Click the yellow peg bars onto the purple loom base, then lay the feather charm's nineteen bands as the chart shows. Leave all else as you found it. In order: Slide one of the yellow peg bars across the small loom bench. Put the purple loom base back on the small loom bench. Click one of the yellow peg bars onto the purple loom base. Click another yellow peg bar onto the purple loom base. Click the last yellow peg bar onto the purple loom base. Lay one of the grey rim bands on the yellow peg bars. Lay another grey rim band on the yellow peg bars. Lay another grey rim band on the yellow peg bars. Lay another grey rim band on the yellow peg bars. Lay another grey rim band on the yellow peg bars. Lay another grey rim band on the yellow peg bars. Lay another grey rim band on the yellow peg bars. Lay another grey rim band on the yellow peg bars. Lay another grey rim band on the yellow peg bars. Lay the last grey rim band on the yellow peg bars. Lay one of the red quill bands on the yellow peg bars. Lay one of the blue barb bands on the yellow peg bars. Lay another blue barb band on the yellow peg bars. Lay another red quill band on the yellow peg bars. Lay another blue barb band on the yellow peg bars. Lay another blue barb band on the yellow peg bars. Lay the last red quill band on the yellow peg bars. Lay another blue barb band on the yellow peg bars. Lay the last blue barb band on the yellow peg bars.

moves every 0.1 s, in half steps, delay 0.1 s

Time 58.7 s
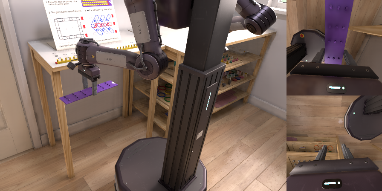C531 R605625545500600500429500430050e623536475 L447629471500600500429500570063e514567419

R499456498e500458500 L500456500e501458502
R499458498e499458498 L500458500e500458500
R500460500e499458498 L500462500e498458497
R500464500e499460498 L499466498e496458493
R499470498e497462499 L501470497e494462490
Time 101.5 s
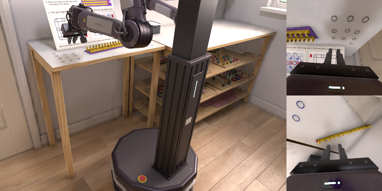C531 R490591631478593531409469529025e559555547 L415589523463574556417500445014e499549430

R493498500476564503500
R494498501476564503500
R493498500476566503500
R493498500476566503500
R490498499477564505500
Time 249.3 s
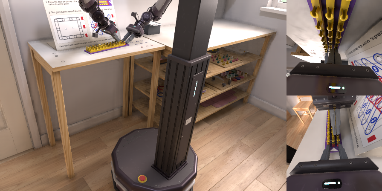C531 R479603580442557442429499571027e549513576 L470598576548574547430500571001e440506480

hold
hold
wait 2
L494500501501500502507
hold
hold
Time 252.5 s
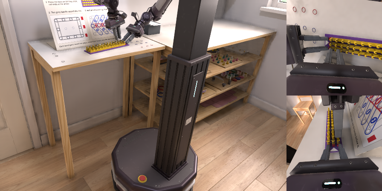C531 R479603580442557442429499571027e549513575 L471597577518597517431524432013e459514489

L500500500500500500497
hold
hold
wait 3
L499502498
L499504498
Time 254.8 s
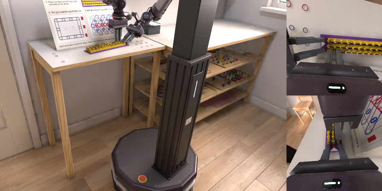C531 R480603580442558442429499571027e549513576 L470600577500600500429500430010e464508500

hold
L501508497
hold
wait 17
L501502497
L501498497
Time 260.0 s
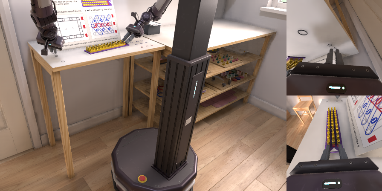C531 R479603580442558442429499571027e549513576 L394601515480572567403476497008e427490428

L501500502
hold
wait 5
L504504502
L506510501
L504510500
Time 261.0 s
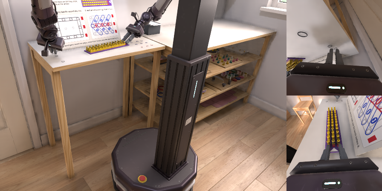C531 R479603580442558442429499571027e549513576 L395602516480572567403476497008e427491429

L503508501499500498500
L504506502499500491500
L507502503499500484500
L506502501501500478500
L501502502500500474500
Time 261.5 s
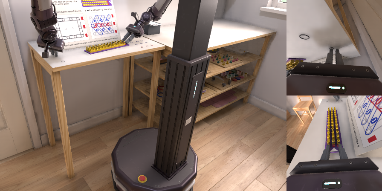C531 R479603580442558442429499571027e549513576 L396604515486573567401484497008e427491430

L498504501500500477500
L498502501499500484500
L501502502499500491497
hold
L503502501
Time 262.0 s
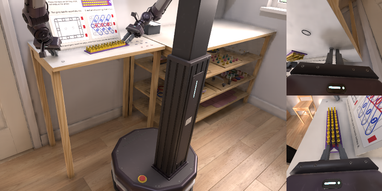C531 R479603580442558442429499571027e549513576 L395604515498574567400500497008e426492433

hold
hold
hold
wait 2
L504488502
L507470503500502500500
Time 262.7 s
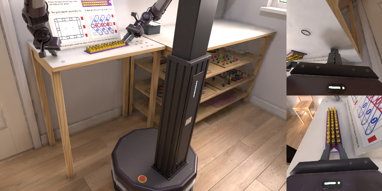C531 R479603579442558442429499571027e549513576 L395604515498574567400500497002e425491432

L519448512501508502500
L540440522500514500500
L563450537500520500500e485472495
L579468548500526500500
L589486553500528500500
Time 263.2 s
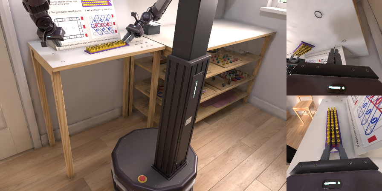C531 R479603579442558442429499571027e549513576 L406592521506574567400500509002e422483429

L596496556500526500500
L596498556500526500500
L593498555500526500500
L593498555500526500500
L595500554500526500500e497520549
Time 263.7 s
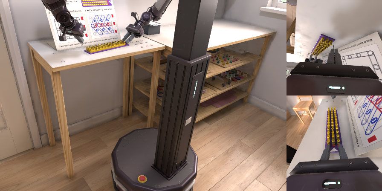C531 R479603579442558442429499571027e549513576 L431590536523574563406500534002e422489437

L596498553500526500500
L594498553498526501500
L594498553500526500500
L592500554500526500500
L592500554500526500500
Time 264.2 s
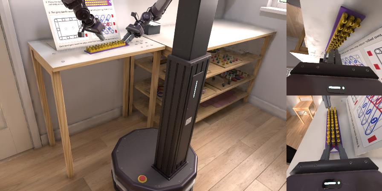C531 R479603580442557442429499571027e549513575 L457590550538574556417500556002e424495453

L588498551500526500500e514516576
L578502543497520499500e514512569
L562504535498514501500
L540506520500508500500
L519502512
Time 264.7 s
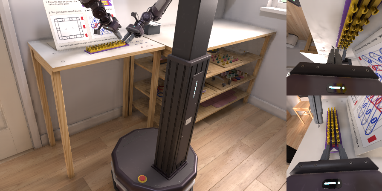C531 R479603580442557442429499571027e549513575 L478591562547575547430500571002e428499468

L505502504
hold
L500500500
hold
hold
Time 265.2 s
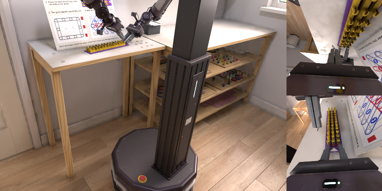C531 R479603580442557442429499571027e549513575 L479591563548574547430500571002e428500469

hold
hold
hold
hold
hold
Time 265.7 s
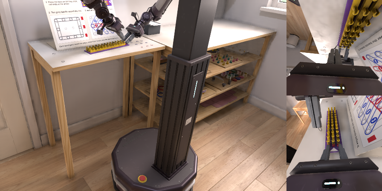C531 R479603580442557442429499571027e549513575 L479591563548574547430500571002e428500469

L494514506
L488528512
L487520513
L485506514
L486500516
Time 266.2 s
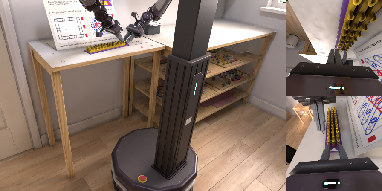C531 R479603580442557442429499571027e549513575 L477595565548574547430500571002e430501472

L487500513
L490502511
L491504508
L494506506
L496508505
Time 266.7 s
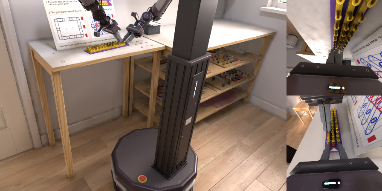C531 R479603580442557442429499571027e549513575 L474596568548574547430500571002e431501475

L496506500
L495504496
L497502499
L503502505
L507500507
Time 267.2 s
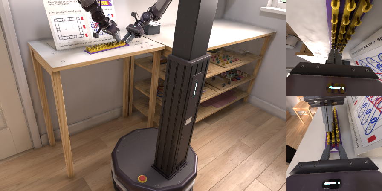C531 R479603580442557442429499571027e549513575 L473597569548574547430500571002e432501476

hold
L496498500
L486500497
L486504492
L493504488
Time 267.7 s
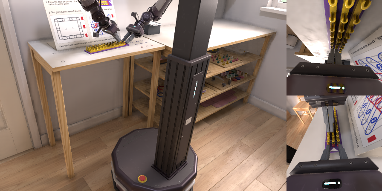C531 R479603580442557442429499571027e549513575 L472597569548574547430500571002e431501476

L498500482
L502494480
L505494481
L506496482
L500498481
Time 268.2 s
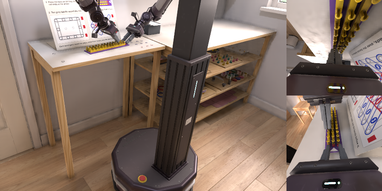C531 R479603580442557442429499571027e549513575 L472597565548574547430500571002e430501471

L493498481
L488500481
L488502484
hold
L498504497
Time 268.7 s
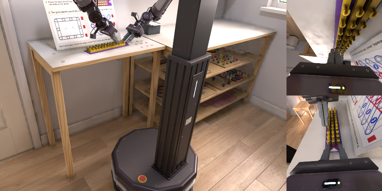C531 R479603580442557442429499571027e549513575 L470597561548574547430500571002e428500467

L500504500
L499504503
L497504502
L495506503
L493504504
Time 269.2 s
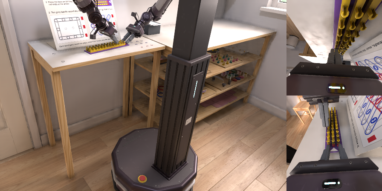C531 R479603580442557442429499571027e549513575 L470597562548574547430500571002e429501469

L493502504
L493496504
L491492505
L488494507
L486498508
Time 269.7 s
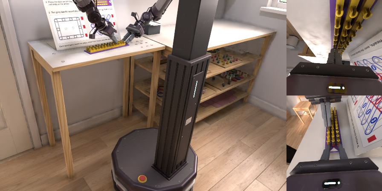C531 R479603580442557442429499571027e549513575 L468597563548574547430500571002e429500470

L486500511
L486502511
L490506506
L493510500
L500506493
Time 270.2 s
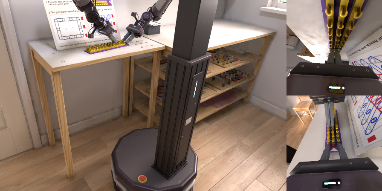C531 R479603580442557442429499571027e549513575 L467598565548574547430500571002e430500472

L506502487e496496493
L511500484
L512500485
L507502489
hold
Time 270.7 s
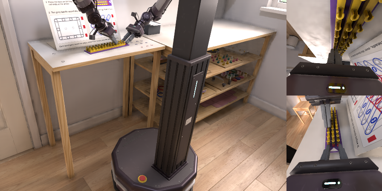C531 R479603580442557442429499571027e549512576 L469598562548574547430500571002e429500470

hold
L502502496498500501507
hold
hold
hold
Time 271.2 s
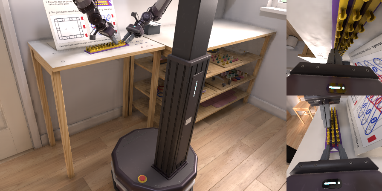C531 R479603580442557442429499571027e549512576 L469598562547574548429499571002e429500470

hold
hold
L501500497
L501496497
L501490497499500498507
L498480497
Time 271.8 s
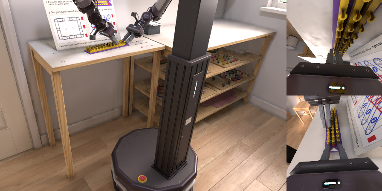C531 R479603580442557442429499571027e549512576 L469598561547574547430500571013e429500469

L489472497501498502500
L456480482500488504500
L424490465501478506500
L403498454503472508500
L398502450505470509500
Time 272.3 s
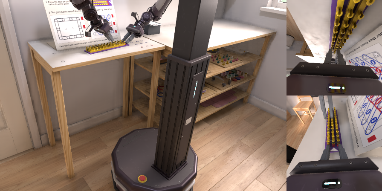C531 R479603580442557442429499571027e549512576 L457593556539575553422497562014e424496456

L397502451505468509500e489480436
L397502451504468510500
L397500451504470510500
L397502451503470508500
L395500452504468510500
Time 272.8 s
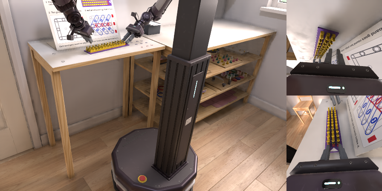C531 R479603580442558442429499571027e549513575 L428594542515576564408488536014e423491440

L396500449504468510500
L397500448504470510500
L398502450504470510500e501490478
L405506453503472508500e502494487
L419508461504476507500e504504495
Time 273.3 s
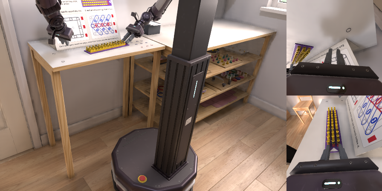C531 R479603580442558442429499571027e549513575 L399594528489574567403479508014e423488432

L448520473503484505500
L477530489499492503500
L493526500498496501500
L501518502
L503510501
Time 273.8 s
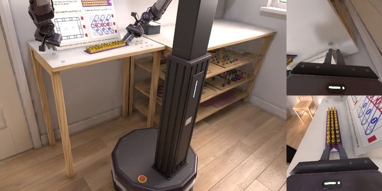C531 R479603580442558442429499571027e549513576 L389600523480572566403476497014e425492434

hold
hold
hold
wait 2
L504498502
hold
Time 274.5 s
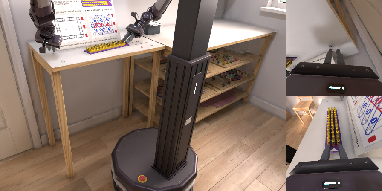C531 R479603580442558442429499571027e549513576 L389601523480572566403476497014e425492434

L502498503
hold
hold
L503500501500500500495
hold
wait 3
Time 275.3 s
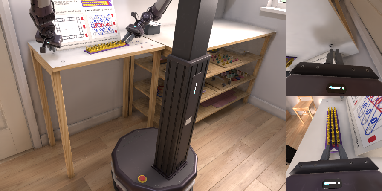C531 R479603580442558442429499571027e549513576 L390601523480572566403476497008e425492434

hold
L500504500
L498510501
L501510502
L503508501
L506504501500500493500
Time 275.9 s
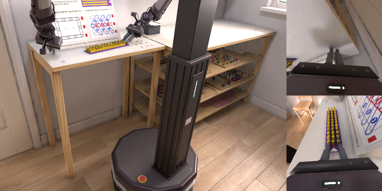C531 R479603580442558442429499571027e549513576 L389603523481572566403476497008e426493436

L506502501502500485500
L501502502501500478500
L503502501500500474500
L501502502500500477500
L501502502501500483500
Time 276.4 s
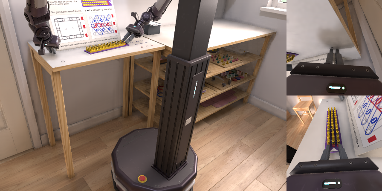C531 R479603580442558442429499571027e549513576 L390604523495574567400496497008e425494439

hold
L501500502499500498500
hold
L503500501500500500497
hold
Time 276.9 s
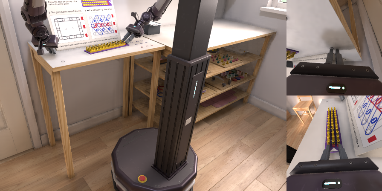C531 R479603580442558442429499571027e549513576 L390604523498574567400500497008e425494440

hold
hold
hold
hold
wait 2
L501484502
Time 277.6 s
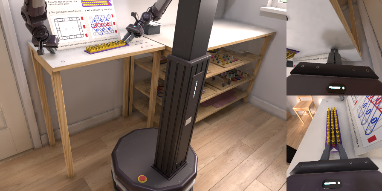C531 R479603580442558442429499571027e549513576 L390604523498574567400500497002e425494440

L505466504
L522446512500508500500
L547438523500518500500
L571452536500524500500
L591474545500526500500
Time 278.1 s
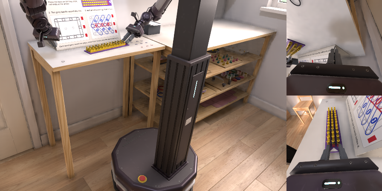C531 R479603580442558442429499571027e549513576 L397593526503574567400500505001e422487434

L599488549500526500500e493500519
L602496550500526500500
L603498552500526500500
L603498549499526498500
L605498548500526500500
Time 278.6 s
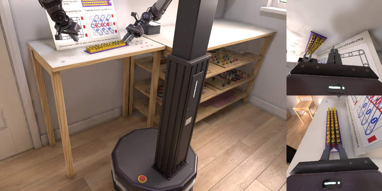C531 R479603580442558442429499571027e549513575 L424590539520574564405500530001e421489440

L603498549500524500500
L603498549500524500500e503518550
L603500549500526500500
L602500547500526500500
L602500547498526501500
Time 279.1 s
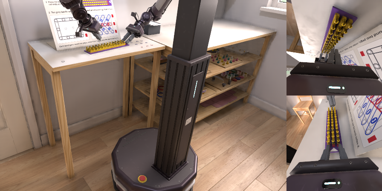C531 R479603580442557442429499571027e549513576 L452590553535574558415500552001e423495453

L600498548498526501500
L599498547500524500500
L586500541500520500500e518514564
L569504532500516500500e519510557
L543506520
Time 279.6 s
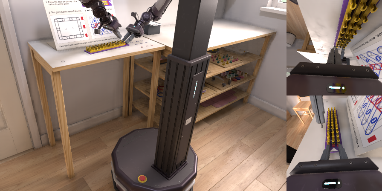C531 R479603580442557442429499571027e549513575 L478590565546574548428499570001e429500470

L522504510
L508502502
hold
hold
hold
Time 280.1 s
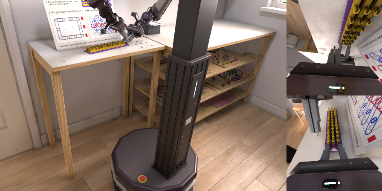C531 R479603580442557442429499571027e549513575 L483591567547574547430500571001e430501472

hold
L497502499
hold
hold
hold
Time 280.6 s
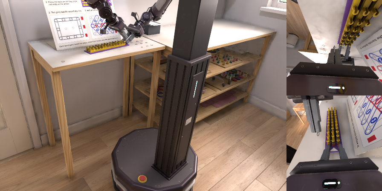C531 R479603580442557442429499571027e549513575 L483591567547574547429500571001e430501472

hold
hold
hold
hold
hold
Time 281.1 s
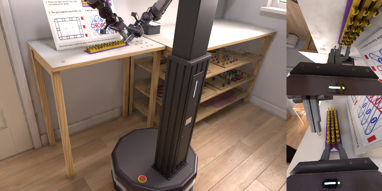C531 R479603580442557442429499571027e549513575 L483591567547574547429500571001e430501472

hold
L494516506
L487530510
L487522513
L486506516
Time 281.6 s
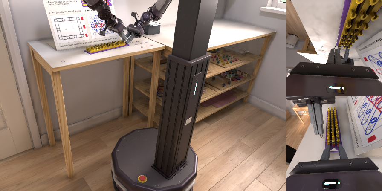C531 R479603580442557442429499571027e549513575 L481595568547574547429500571001e432502475

L485500514
L488500512
L490502511
L491504508
L496504505
